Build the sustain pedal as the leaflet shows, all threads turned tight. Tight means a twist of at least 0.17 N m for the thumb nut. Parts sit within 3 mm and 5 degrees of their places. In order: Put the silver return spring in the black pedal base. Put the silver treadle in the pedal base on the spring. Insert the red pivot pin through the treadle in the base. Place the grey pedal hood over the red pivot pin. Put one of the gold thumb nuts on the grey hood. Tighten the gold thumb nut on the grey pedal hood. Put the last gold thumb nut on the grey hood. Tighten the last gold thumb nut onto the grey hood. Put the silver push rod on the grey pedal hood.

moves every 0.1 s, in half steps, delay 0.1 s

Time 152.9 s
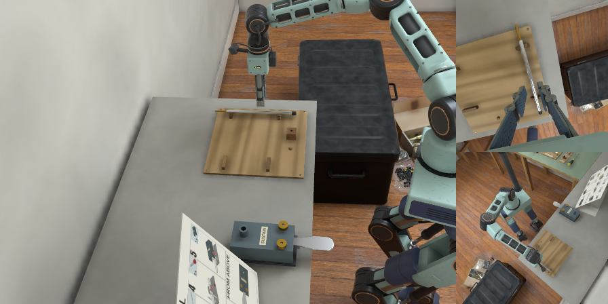C545 R509766570501600500514500599030e595678561

R502550501
R500552500
R500544500
R500530500499500502500
R502516501
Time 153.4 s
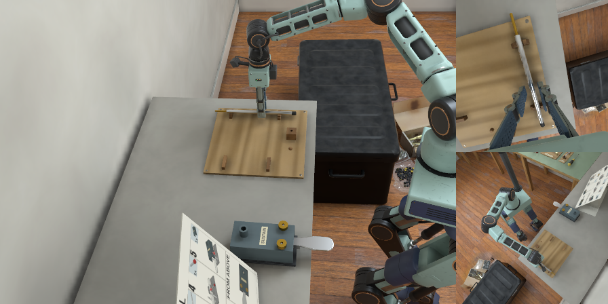C545 R509777570501600500514500599030e594683563

hold
hold
R500500500500500500470
hold
hold
hold
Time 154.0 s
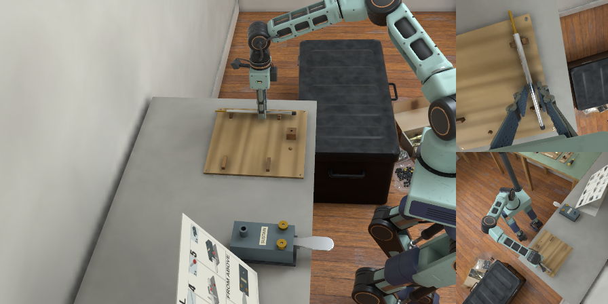C545 R509777570501600500514500599014e594683563

hold
hold
hold
hold
R498478499
R500456497
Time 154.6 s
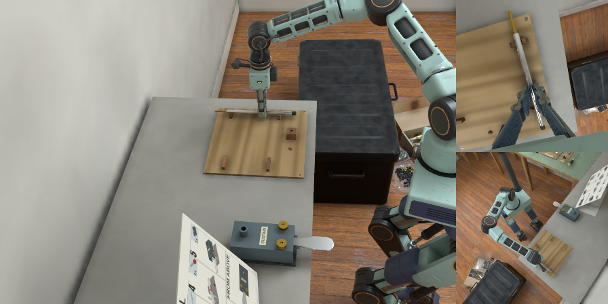C545 R509776570501600499514500599011e594682563

R499440492496496505500
R499434479491492508500
R496426461486488512500
R492424440483484515500
R490430426481482518500
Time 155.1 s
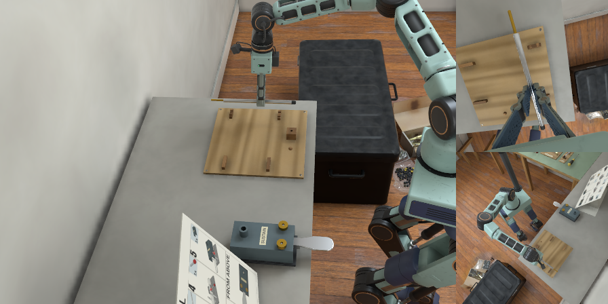C545 R507755560491599489503512599011e601675562

R489436414477480522500e542498511
R490440407477478525500e546508516
R489446404477478528500
R488452403476478530500
R487456405475478531500
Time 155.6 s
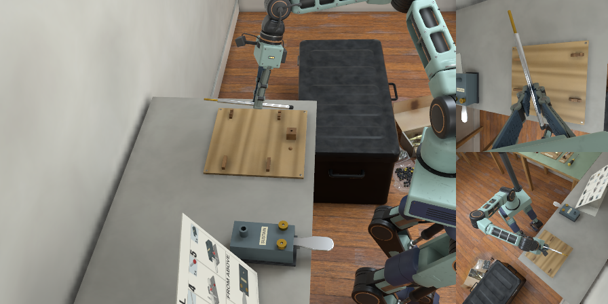C545 R504740534471589465478530593011e612676565

R485460406477480532500
R487464408480480535500
R488468406480480535500
R487468408480482535500
R487470408481484536500
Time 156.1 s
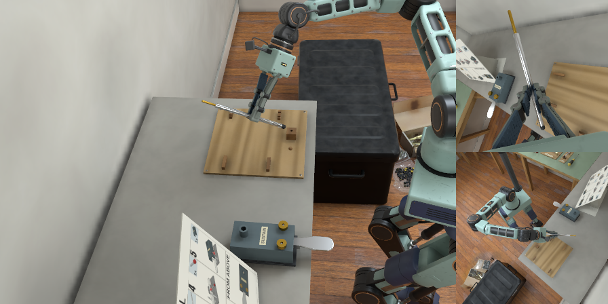C545 R501730508453568443452534581011e619688571

R488474406483484537500
R488476403484486539500
R486478399483488540500
R486480399485488542500
R484484395485490542500
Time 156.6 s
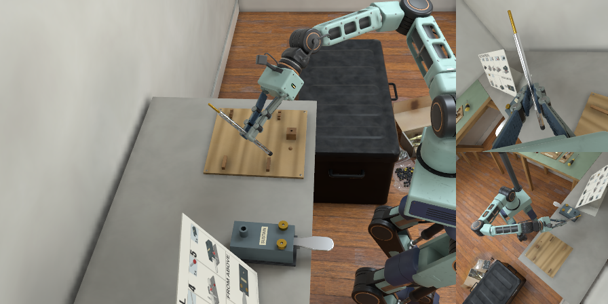C545 R498723481441538429432523569011e616703575

R484490392486492540500
R485496393488494537500
R487506395490494535500
R490516397489496532500e422434466
R492528417492498527500e422434460
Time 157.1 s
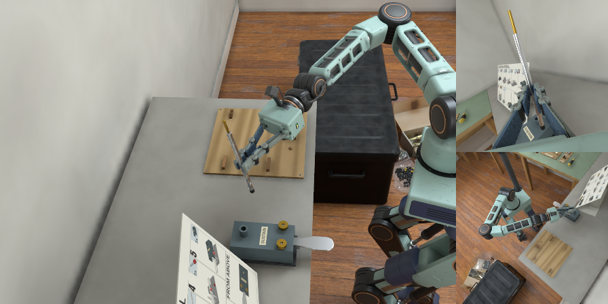C545 R495724453437509423423507564011e600700571

R492538443495500522500e428470465
R493542464495500516500e445510482
R496540479497500510500e463532491
R498524490e483522496
R500508497502500501500e496506499
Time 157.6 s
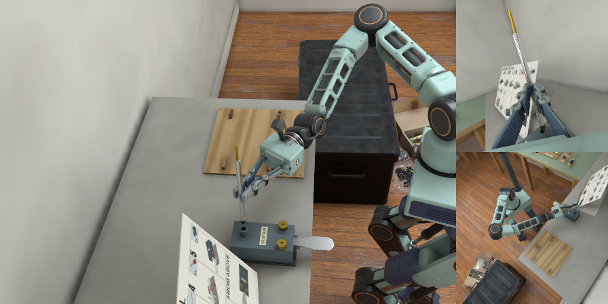C545 R494733445436499423423500564011e587701566

Re498496496
hold
hold
hold
R501502496
R502504491499500502500
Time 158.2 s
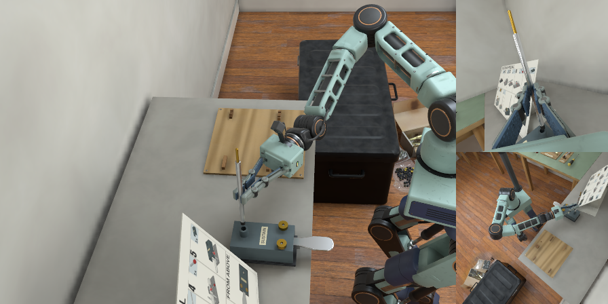C545 R494733445436500423423500564011e587700566

R503506493
R503508497
R500510500
R498510499
R500510500
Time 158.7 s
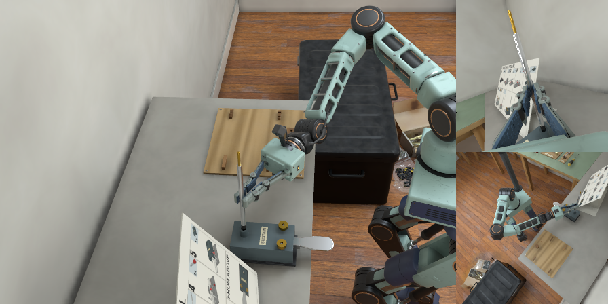C545 R494735444436499423423499564011e585702565

R500512500
R499512502
R500512500
R500510500
R500510500
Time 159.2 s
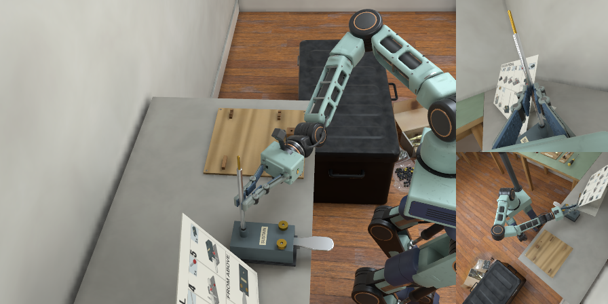C545 R494738444436499423423500564011e585704566

R500512500
R500512500
R500510500
R500510500
R500512500
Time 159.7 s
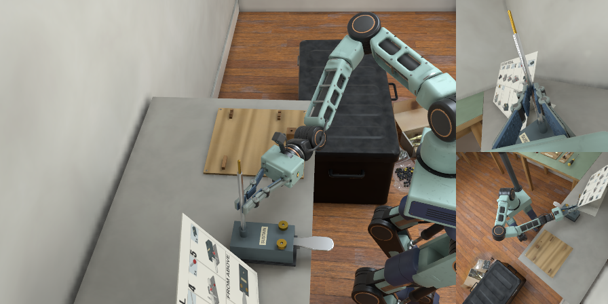C545 R494741444436499423423500564011e584707566

R500512500
R500510500e502518504
R499510502e503518505
R500512503e498512499
R500512500
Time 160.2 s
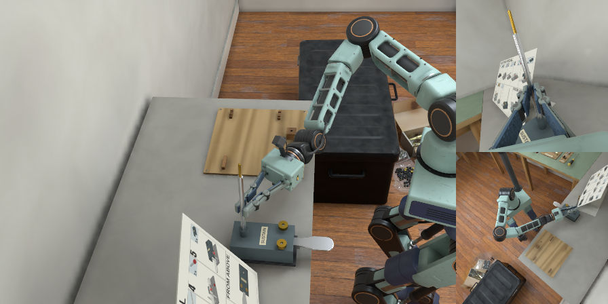C545 R494744444436499423423500564011e584711566

hold
R500504500
hold
hold
R500500500500500500500
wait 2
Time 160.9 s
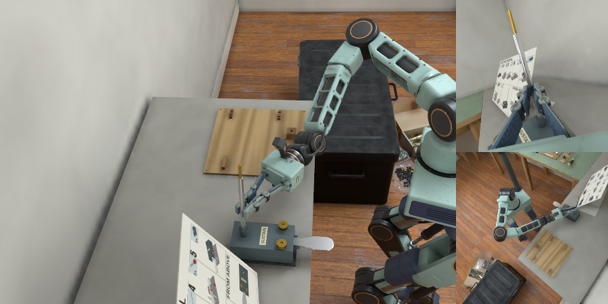C545 R494745444436498423423500564011e584711566

hold
R500500500500500500510
R500500500500500500506
hold
hold
hold
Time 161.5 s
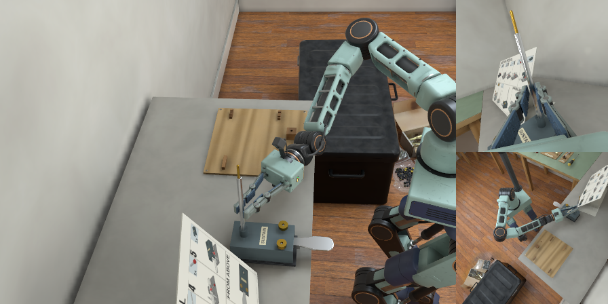C545 R494745444436498423423500564017e584711566

hold
hold
R512502514
R524504527501500498528
R529498534
R526490531503500497500
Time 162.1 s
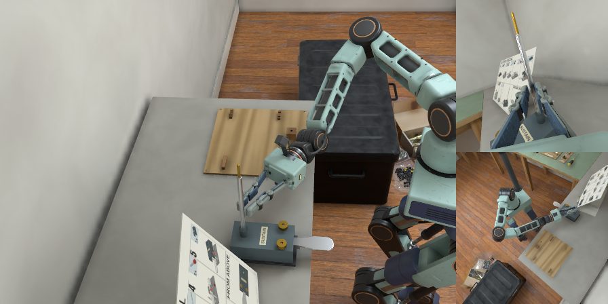C545 R497745448436499423423500564020e590710569

R521474525505500497500e541466513
R516456515508498493500
R513436513510500490500
R513418513514500488500
R514410511517500485500e562420490
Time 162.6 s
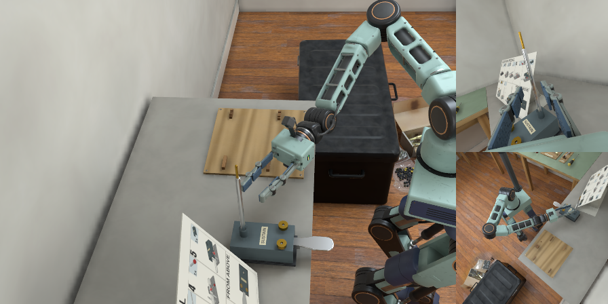C545 R502733454436509424423500564045e602690569

R514408514517500485500e562468503
R514408514516500487500e547506512
R512416514512500489500e527516511
R508434512509500492500
R508456506507498495500
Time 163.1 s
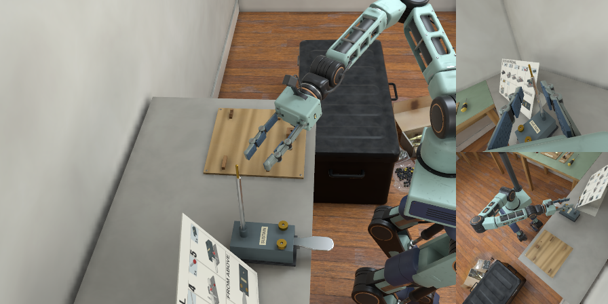C545 R506709458438528427424500564045e613687570

R503478503
R500492500500500500500
hold
hold
hold
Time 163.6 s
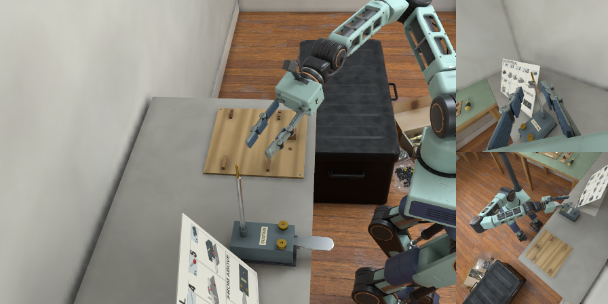C545 R506705459439531427423500564045e613687570

hold
hold
hold
hold
hold
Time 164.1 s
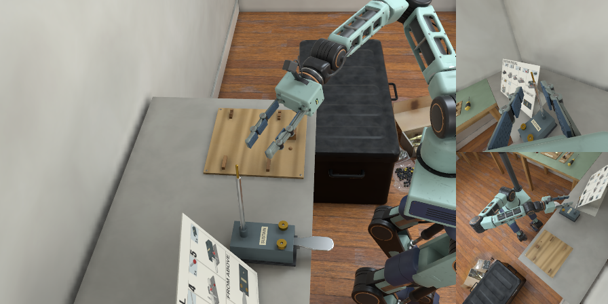C545 R506705459439531427423500564045e613687570

hold
hold
hold
hold
hold
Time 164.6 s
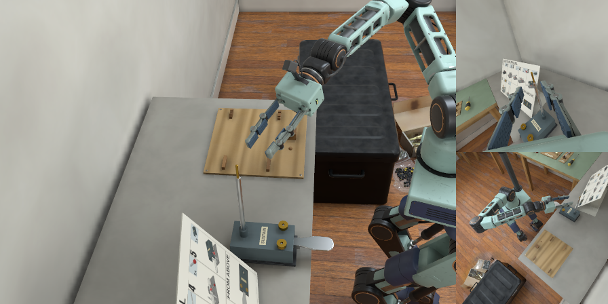C545 R506705459439531427423500564045e613687570

done
